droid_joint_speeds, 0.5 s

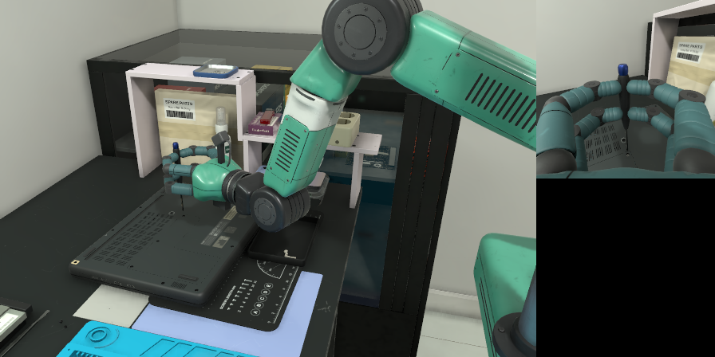R joints -76 62 101 11 -73 87, 284 699 921, 41 91 0, 91 -41 0, 5, tips 18 -11 130, 18 9 130, -18 10 130, -18 -11 130. Torso joints 758. Camera -444 314 1280, 87 24 -44, 27 -96 0

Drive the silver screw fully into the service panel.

[0.48, 0.10, -0.35, -1.65, 0.04, 0.61, 1.00, 0.000, 0.000, 0.000, 0.000, 0.000, 0.000, 0.000, 0.000, 0.000, 0.000, 0.000, 0.000, 0.000]
